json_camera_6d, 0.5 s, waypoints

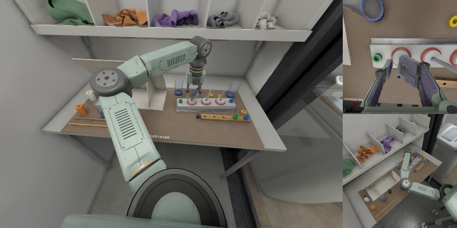R 116 -105 640, 1 66 76, 100 -1 0, 33. Base. Head 5 49. Camera 1304, 0 -66 -75
{"arm": {"position": [0.116, -0.105, 0.640], "rotation": [-0.008, -0.755, 0.656, 1.000, -0.012, -0.001], "gripper": 0.033}, "base": [0.000, 0.000, 0.000], "head": [0.082, 0.852]}

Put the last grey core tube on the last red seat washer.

{"arm": {"position": [0.127, -0.101, 0.646], "rotation": [-0.009, -0.753, 0.658, 1.000, -0.005, 0.007], "gripper": 0.047}, "base": [0.000, 0.000, 0.001], "head": [0.082, 0.852]}
